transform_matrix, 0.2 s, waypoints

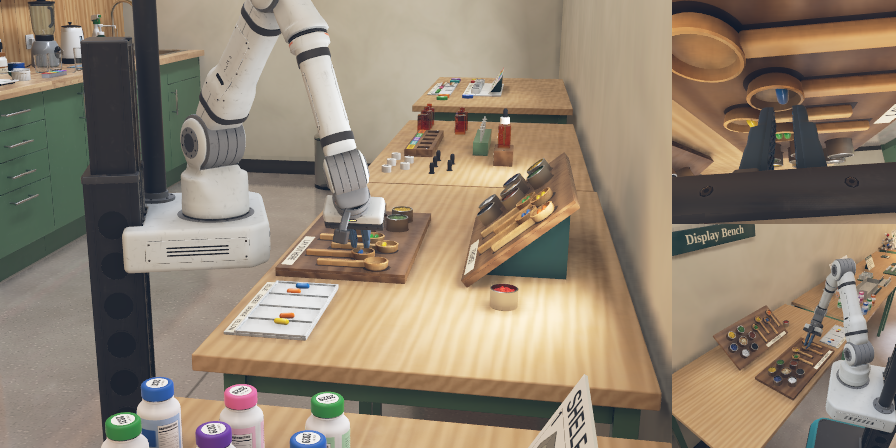R 339 -228 54, 22 62 -75, -94 33 0, 14. Base. Camera 58 -1883 541, 13 96 -26, 99 -14 -1
matrix: -0.251 -0.942 0.221 0.339 -0.711 0.334 0.619 -0.228 -0.657 -0.002 -0.754 0.054; gripper: 0.014
base: 0.000 0.000 0.000

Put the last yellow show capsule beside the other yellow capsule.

matrix: -0.335 -0.902 0.271 0.324 -0.707 0.431 0.561 -0.254 -0.623 -0.004 -0.782 0.069
